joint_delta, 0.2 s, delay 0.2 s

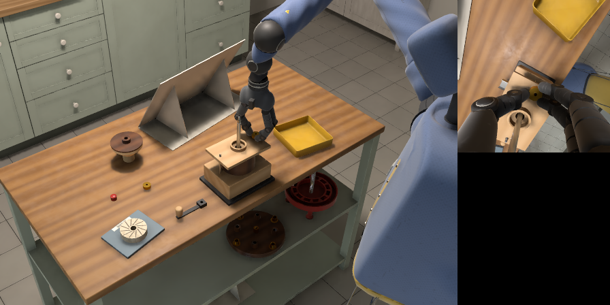R joints 127 38 -124 126 -66 18 -9, 621 -188 1019, 0 0 -100, -100 -5 0, 14, tips 0 -19 175, 15 18 177, -15 17 176. Torso joints 660. Camera 24 1093 2122, 36 -67 -64, -87 -49 1

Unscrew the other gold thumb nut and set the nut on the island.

R513493483501516506075486t500508497i500494498m500495498
